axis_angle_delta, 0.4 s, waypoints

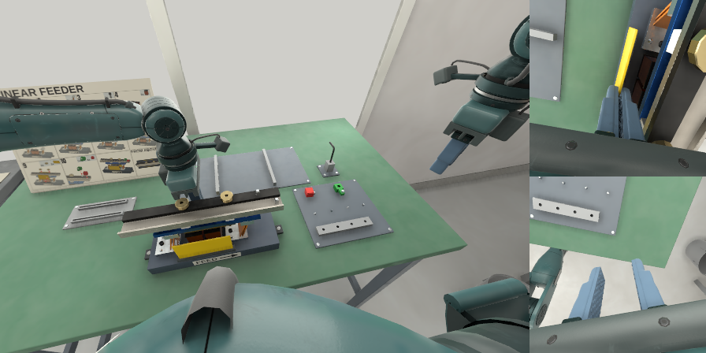R 332 -411 232, -1 1 -100, 43 -90 -1, 34. L 429 80 111, -3 -5 -100, -100 -1 3, 2. Base. Head -11 45. Camera 109 -16 488, 69 -14 -71, -19 -98 0

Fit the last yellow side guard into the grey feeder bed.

right position: 0.0 0.0 0.0
left position: -0.6 0.1 -0.5; rotation: -0.78 0.52 0.34 1.1; gripper: 0.0
base: 0.0 0.0 0.0
